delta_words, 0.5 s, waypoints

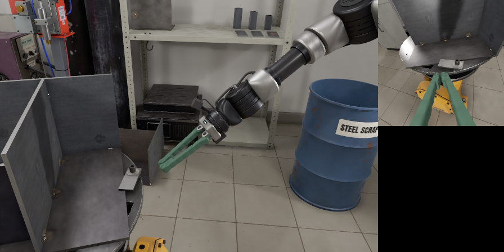R -55 450 616, -77 58 -28, -34 0 94, 0. Camera 1129, 1 48 88, 100 -1 0

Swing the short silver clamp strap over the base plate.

R left 50 down 40 near 10 open 1
